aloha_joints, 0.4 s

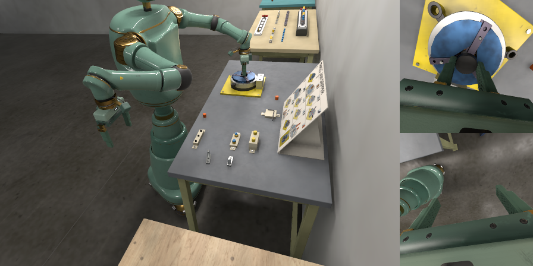R joints 83 17 78 118 39 139 -7, 162 -579 274, 0 0 -100, 0 -100 0, 110. L joints 62 55 -72 101 103 -102 -90, 446 303 101, 0 0 -100, -26 97 0, 40. Torso joints 419. Base. Camera 705 -1123 805, -30 71 -63, 94 32 -10
[1.088, 0.964, -1.257, 1.763, 1.802, -1.787, -1.563, 0.36, 1.448, 0.300, 1.353, 2.056, 0.674, 2.431, -0.122, 1.00, 0.419, 0.000, 0.000, 0.000]

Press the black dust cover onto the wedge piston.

[1.077, 0.963, -1.258, 1.759, 1.787, -1.773, -1.571, 0.27, 1.448, 0.301, 1.354, 2.056, 0.674, 2.430, -0.122, 1.00, 0.419, 0.000, 0.000, 0.000]
